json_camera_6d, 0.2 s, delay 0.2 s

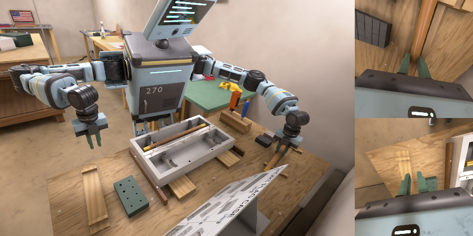R -326 104 698, -6 85 53, 81 -27 52, 17. L 537 180 918, -7 84 53, 70 42 -58, 21. Base. Camera 643, 6 -84 -54
{"right": {"position": [-0.326, 0.104, 0.698], "rotation": [-0.586, -0.460, 0.667, 0.808, -0.273, 0.522], "gripper": 0.017}, "left": {"position": [0.537, 0.180, 0.918], "rotation": [0.713, -0.334, 0.616, 0.698, 0.420, -0.580], "gripper": 0.021}, "base": [0.000, 0.000, 0.000]}

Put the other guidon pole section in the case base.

{"right": {"position": [-0.326, 0.104, 0.698], "rotation": [-0.586, -0.460, 0.667, 0.808, -0.273, 0.522], "gripper": 0.017}, "left": {"position": [0.520, 0.142, 0.898], "rotation": [0.713, -0.334, 0.616, 0.698, 0.420, -0.580], "gripper": 0.001}, "base": [0.000, 0.000, 0.000]}
